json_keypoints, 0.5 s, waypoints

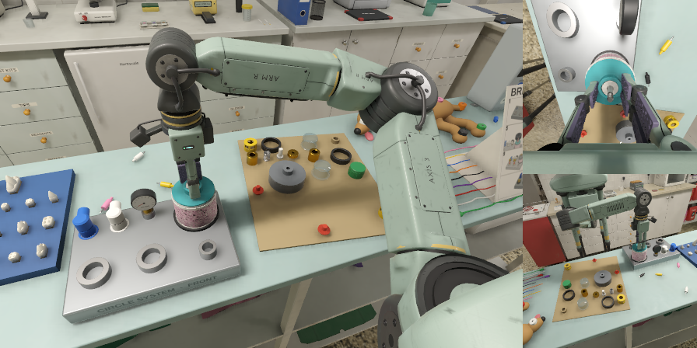R 609 253 143, 0 1 -100, 100 4 0, 36. Base. Camera 192 255 558, 68 -24 -69, -28 -96 5
{"arm": {"points": [609.5, 252.1, 262.9, 581.1, 251.5, 143.0, 637.5, 253.9, 142.9]}, "base": [0.0, 0.0, 0.000]}

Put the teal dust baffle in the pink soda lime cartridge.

{"arm": {"points": [609.8, 252.9, 258.3, 576.0, 251.3, 138.5, 642.6, 254.3, 138.2]}, "base": [-0.2, -0.1, -0.001]}
